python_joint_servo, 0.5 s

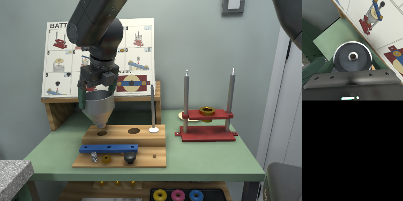R joints 15 49 78 0 32 -1, 655 -221 169, 34 -9 -94, -24 -97 0, 104. Torso joints 516. Camera 246 261 392, 38 -85 -36, -92 -40 -4
arm.servo_j([0.254, 0.857, 1.356, 0.006, 0.566, -0.013])
arm.gripper.move(0.104)
torso.move(0.516)

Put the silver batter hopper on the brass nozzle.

arm.servo_j([0.307, 0.634, 1.383, 0.036, 0.765, -0.091])
arm.gripper.move(0.094)
